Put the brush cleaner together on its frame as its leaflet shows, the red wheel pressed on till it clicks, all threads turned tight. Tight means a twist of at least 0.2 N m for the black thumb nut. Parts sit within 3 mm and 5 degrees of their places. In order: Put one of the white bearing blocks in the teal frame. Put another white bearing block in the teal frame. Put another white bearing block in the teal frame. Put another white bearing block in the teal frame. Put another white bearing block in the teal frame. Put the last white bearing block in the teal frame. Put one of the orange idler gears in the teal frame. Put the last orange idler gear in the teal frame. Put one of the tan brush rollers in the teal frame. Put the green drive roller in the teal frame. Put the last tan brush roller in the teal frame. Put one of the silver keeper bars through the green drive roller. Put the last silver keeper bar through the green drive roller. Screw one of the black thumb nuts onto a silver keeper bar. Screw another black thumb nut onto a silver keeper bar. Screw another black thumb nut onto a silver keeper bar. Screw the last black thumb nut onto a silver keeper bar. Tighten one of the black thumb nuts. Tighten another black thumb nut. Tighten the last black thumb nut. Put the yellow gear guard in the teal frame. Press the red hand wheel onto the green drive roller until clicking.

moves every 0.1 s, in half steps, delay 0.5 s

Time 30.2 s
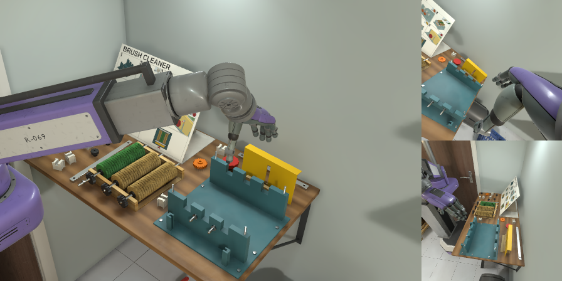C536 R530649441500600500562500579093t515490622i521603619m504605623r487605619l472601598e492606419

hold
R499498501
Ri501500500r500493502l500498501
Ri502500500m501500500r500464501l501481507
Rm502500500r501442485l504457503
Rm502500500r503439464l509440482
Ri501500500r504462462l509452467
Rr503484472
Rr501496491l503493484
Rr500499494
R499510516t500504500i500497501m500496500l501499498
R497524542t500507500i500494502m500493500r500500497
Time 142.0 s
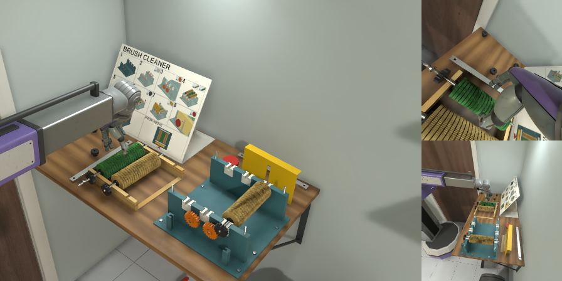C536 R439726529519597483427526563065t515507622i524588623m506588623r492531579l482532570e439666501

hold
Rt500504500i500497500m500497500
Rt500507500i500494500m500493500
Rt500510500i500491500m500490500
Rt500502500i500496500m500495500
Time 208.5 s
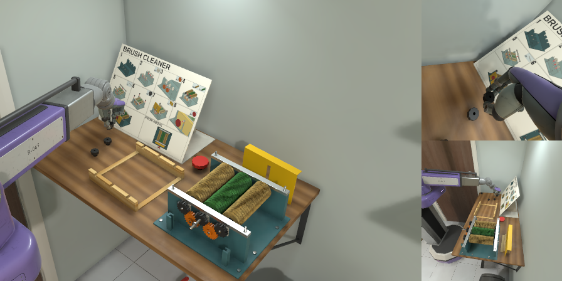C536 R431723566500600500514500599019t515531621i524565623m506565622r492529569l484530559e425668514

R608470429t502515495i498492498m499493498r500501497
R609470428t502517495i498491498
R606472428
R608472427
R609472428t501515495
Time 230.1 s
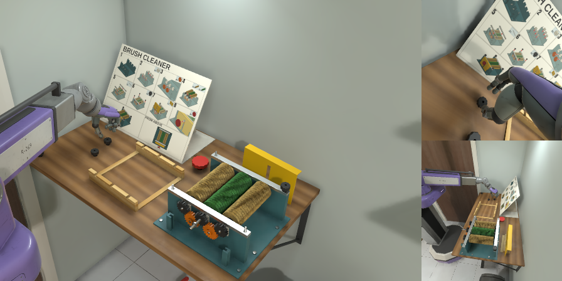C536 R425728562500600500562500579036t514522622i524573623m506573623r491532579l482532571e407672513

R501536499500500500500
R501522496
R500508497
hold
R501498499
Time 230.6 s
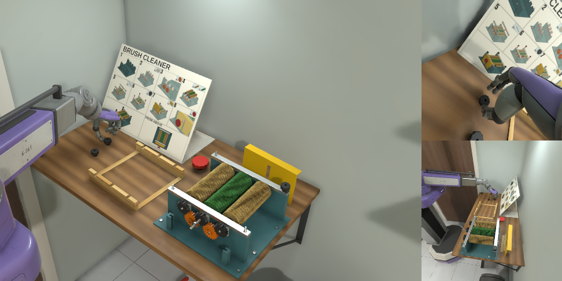C536 R424733562500600499561501579036t514522622i524573623m506573623r491532579l482532571e407677514

hold
Rt501504500i500496500m500497500
Rt501505500i500494500m500495500
Rt500505500
Rt500505500i500494500m500495500
Rt500504500m500495500
Rt500501500i499498500m500499500
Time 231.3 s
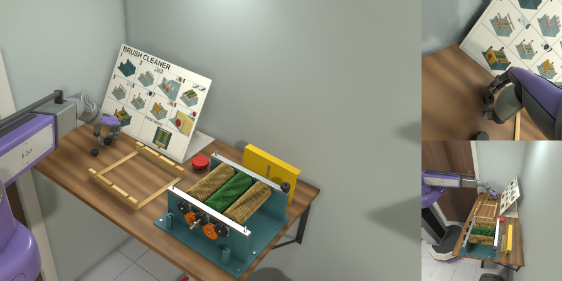C536 R425737562500600500561500579036t514522622i524573623m506573623r491532579l482532571e407679514

Rt501508498i499496499m500497499r500499497l501500499
Rt501512496i499494498m500496498r500499496l501499496
R504484496500498500500t501511496l502499496
R511462492500496500500t501511497i499492499m500495499r500499496l502499496
R533446482500490500500t501512497m500494498r500499496l502499496
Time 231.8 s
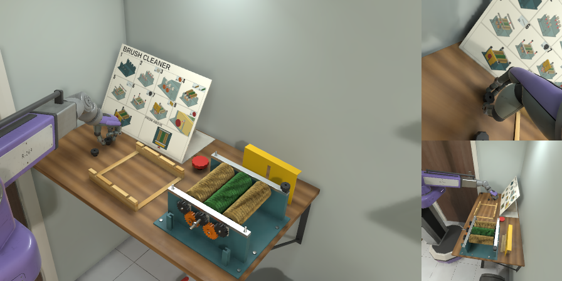C536 R425737562500600500561500579022t515528622i524565623m506566623r491532579l482532571e407679514

R565442466500480500500t501512496i499491498m500493498r500499496l501499496
R591444455500474500500m500494498r500499496l501499496
R605446446500468500500t502511496i499493498m500495498r500499496l500499496
R610448443500466500500r500499496l500500497
R609452442500464500500r500499496
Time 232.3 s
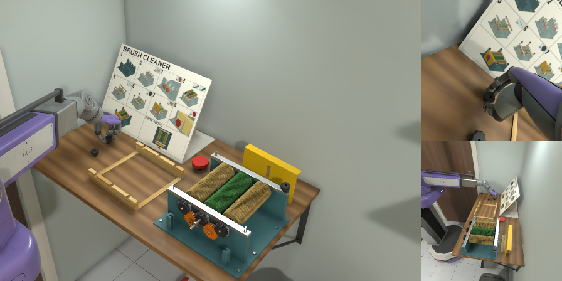C536 R426732561500600500560500580020t515530621i524565623m506565623r492531575l483531565e410674512

R610454443500462500500t502514496i498493499m499494498r500499496l500501499
R610458443500462500500t502515495i498492498r500500496l500501499
R612458442501462499500i498491498m500493498r500500496l500501499
R610460441500460500500t502514496m500494498
R612460442500460500500t502513496i499492498r500500497
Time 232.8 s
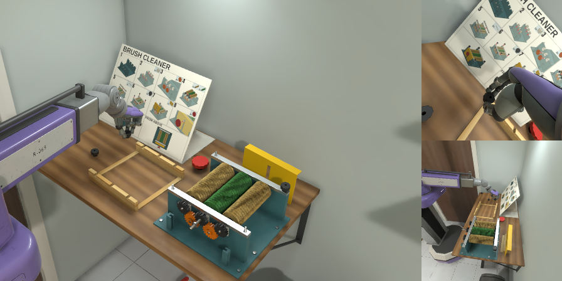C536 R450719549500600499538501593019t515530621i524564623m507564622r492529569l483530559e436663498

R615462442500460500500t501512497l501500500
R613464441500464500500t501511497i499493499m500495498
R613466441499464499500
R612470442499466499500
R612474445499468499500t501509497i499494499m500496499
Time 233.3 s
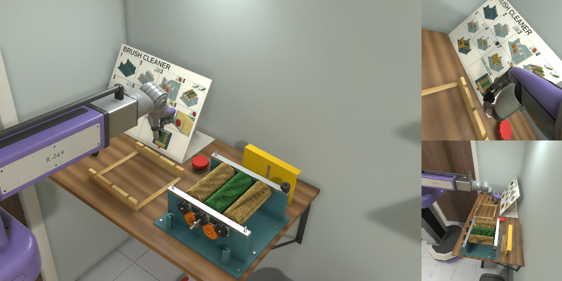C536 R477708535500600500505500600019t515530622i524564623m506564623r492529565l483531557e468655486

R598486451499474501500t501508498i499496499m500498499
R571508463499482501500t501506498i499497499r500501499l500500502
R541516476500490500500t501505499m500499500r499501501l500500504
R517512489499496499500i499498500r499501502l500500505
Rt501506498i500497499r499500502
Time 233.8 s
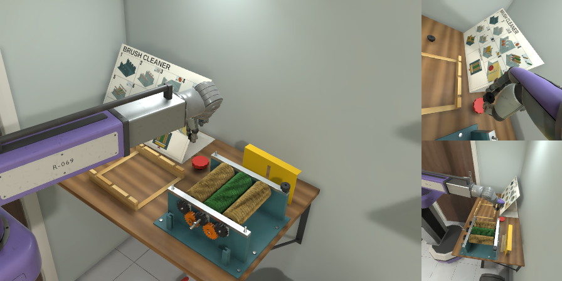C536 R506700521500600500474500596019t515530622i524564623m506564622r492529564l483531556e500649478

Rm500498499r500500501l501500503
hold
Rt502508498i499495499m500496498
Rt502513497i498493499m500494498r500500497l501500500
Rt502517494i498491498m500492497r500500496l501500499
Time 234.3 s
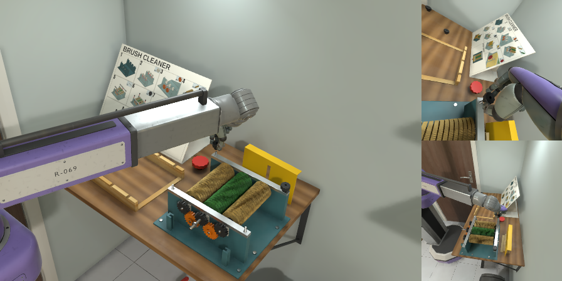C536 R519702514500600500462500593021t515529622i524564623m506565623r492529567l483531559e512650475

R497498500i498490498l501500498
Rt501514496i499491498m500493498r500500496l501500498
Rt501512496i499492498m499494498
Rt501510497i499493498m499495498
Rt501509498i499494499m500496499
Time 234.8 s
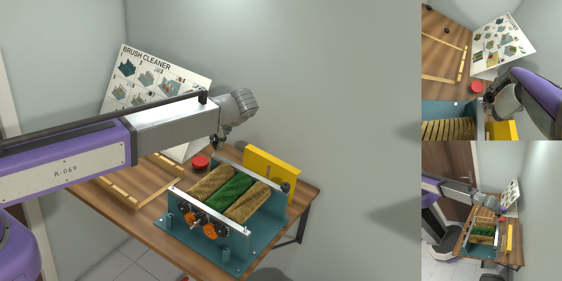C536 R519702514500600500463500593019t515530622i524565623m506565622r492529568l483531560e512650476

R500500497t501508498
R500506494501500501500t501509498r499500498
R501516493t501508498i499495499
R500526494501500501500t501507498i499497499m500498499r499500499l500500501
R500528497t501505498m500499499r500500501l500500503
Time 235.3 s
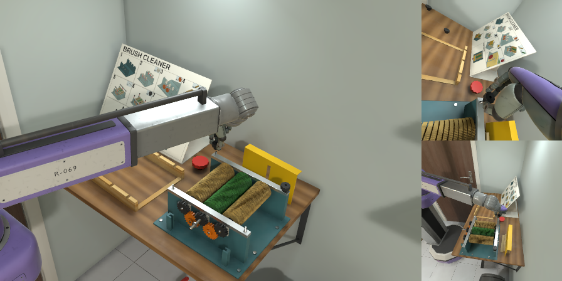C536 R518702514500600500463500593019t515530622i524564623m506564622r492529565l483531557e511650476

R500518497t501504499i499498500r500501503l501500505
R500506497t501505498i499497499r500501504l501501506
Rt502509498i499494499m500496499r499500502l501501504
Rt502512496i499492498m500494498r500500497l501500500
Rt502515495i499490498m499492497l501500497
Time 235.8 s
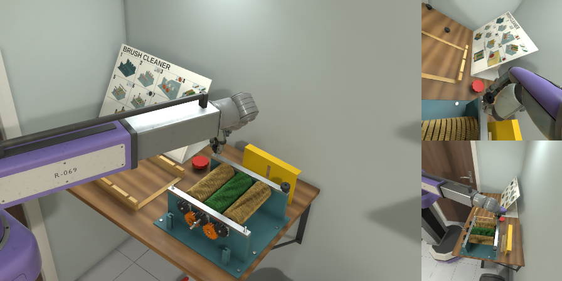C536 R519706513499600500463499593020t515529622i524564623m506565623r492529565l483531557e512655475

R499500499t501507498i499495499m500496499r500500498l500500499
Rt500499500i500501500m500501500r500500502l500500502
hold
R497498500499500499500t500499500i500501500m500502500
R513496496t500499500i500501500
R544496487t500499500i500502500m500502500
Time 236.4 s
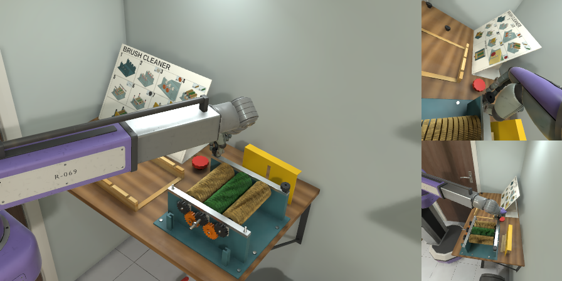C536 R519707513499600501463499593019t515530621i524564623m506565622r492530567l483531559e512655475

R558498476t500495500i499505500m500505500
R548498463i498500499r499501503l500500502
R514498458i497494499
R475498458i499492498r499502504l500500502
R443498466i500493499r500501503l500501502
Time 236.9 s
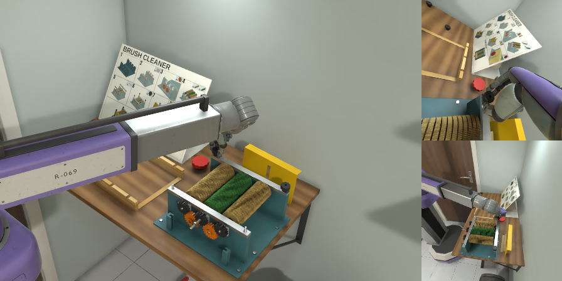C536 R522707513500600500462500593027t515528622i526573624m506567622r492530570l483531562e515655475

R426498480r500501503l500501502
R435498503i502502501r500500504l500502506
R450500527i501502501m501509503l500501506
R484502538i501502501m501512504
R525502537m501513504
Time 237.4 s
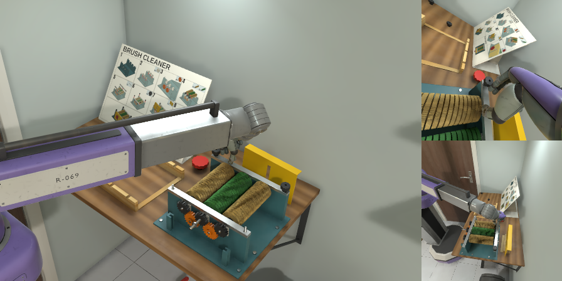C536 R523707504500600500463500593030t515523622i522568621m506570622r491531574l482531564e515655467

R555500524i500501500m500508502
R566498513
R558498496m500498500
R544500476i498493500m500495499
R511498460i499490499
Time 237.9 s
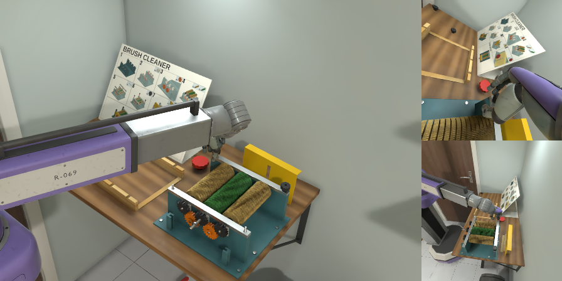C536 R516707510500600500463500593035t515523622i524572623m507575624r491531579l482532570e509655471

R472498458i499490499m500496498
R442498467i500495499m500498499
R429498483
R435500503i501502501
R450502527i501503501m501509503
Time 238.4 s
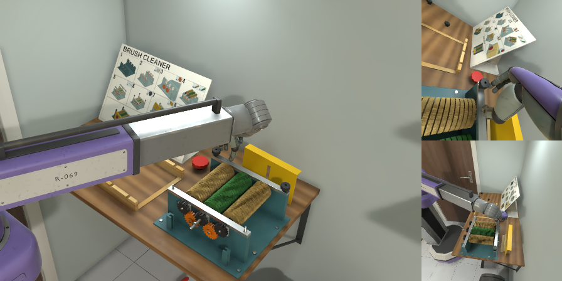C536 R528707508500600500463500593035t515523622i523573623m507574624r491531579l482532570e520655471

R484502538i501503501m501512504
R525502537i500502500m500513504
R555500524m500508502
R566498513
R558498496m499498499
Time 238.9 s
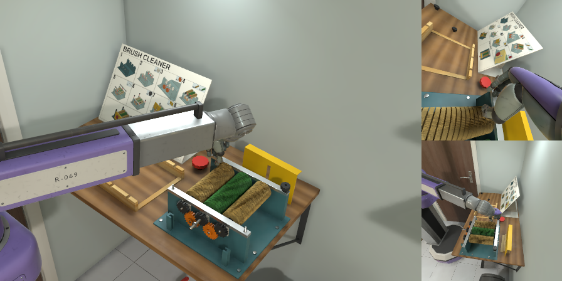C536 R515707505500600500463500593028t515523622i524570623m506564620r491531579l482532570e507655468

R542498475m499495499
R511498460i499490499
R472498458i499490499m500496499
R442498467
R428498482
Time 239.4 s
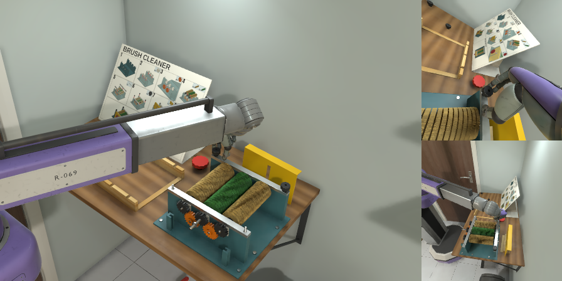C536 R525708512499600500462500593040t515523622i525579623m507578624r491531579l482532570e518655474

R435502503t502500501i501502501
R448502527i501503501m501508503
R482502538i501503500m501512503
R524502535m501514504
R555500524i500501500m501510502
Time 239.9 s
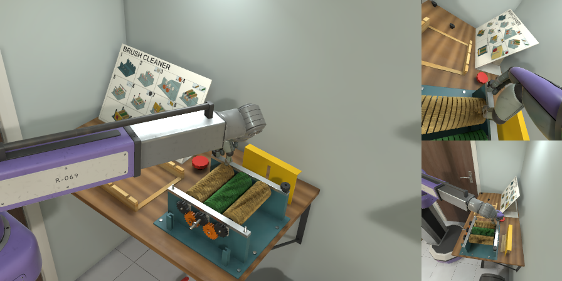C536 R520707504500600500463500593028t514523622i523568622m505565621r491531579l482532570e512655466

R568500514
R559498497m499499500
R544500476m499495499
R510498462i498490499m499494499
R473498459i499489499
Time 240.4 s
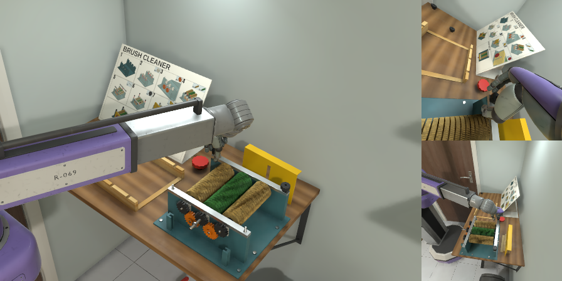C536 R519708511500600500462500593037t515523622i524572623m507578624r491531579l482532570e512655473

R442498467
R426498480t501500500
R431500499t511496501i501502501
R445504524t509496501i501504501m501508502
R483504537t502499500m501511503
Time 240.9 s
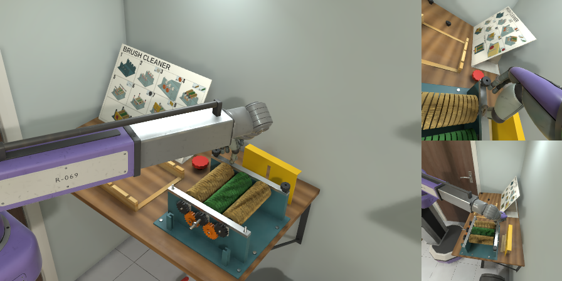C536 R526708506500600500463500593032t514523622i522569622m506573623r491531579l482532570e518655469

R525502537i500503500m501513503
R541500524m501509502
R530500510t499500500i500501500m500503501
Rm499499500
Rm499496500
